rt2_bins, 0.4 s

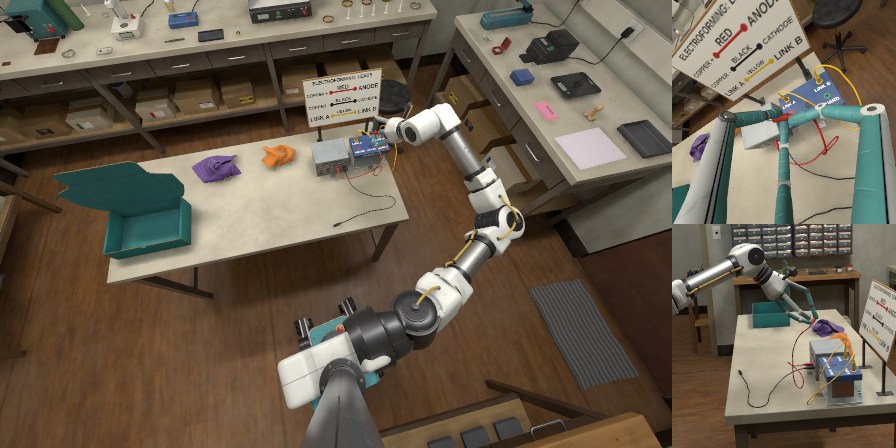R 699 -447 1073, 71 5 -70, -65 -35 -68, 11, tips 0 -9 199, 12 7 167, -11 7 201. Base. Camera 84 -33 1820, 37 -15 -92, -38 -93 0

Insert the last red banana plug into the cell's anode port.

0 140 135 127 30 115 202 255 128 128 128 128 128 128 128 128 128 128 128 128
